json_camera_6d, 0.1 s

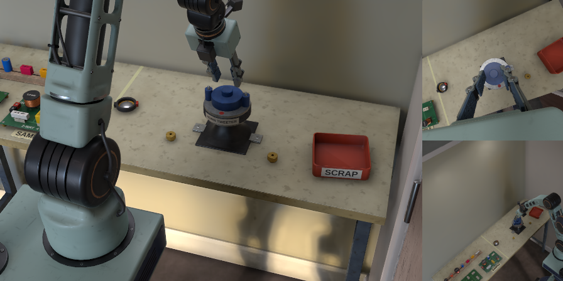R 35 -149 1361, 20 45 87, 91 26 -34, 42. Base. Camera 944, -2 -76 -64
{"arm": {"position": [0.035, -0.149, 1.361], "rotation": [0.375, -0.857, 0.354, 0.905, 0.256, -0.339], "gripper": 0.042}, "base": [0.000, 0.000, 0.000]}

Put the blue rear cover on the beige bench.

{"arm": {"position": [0.035, -0.138, 1.373], "rotation": [0.372, -0.858, 0.354, 0.906, 0.253, -0.339], "gripper": 0.039}, "base": [0.000, 0.000, 0.000]}
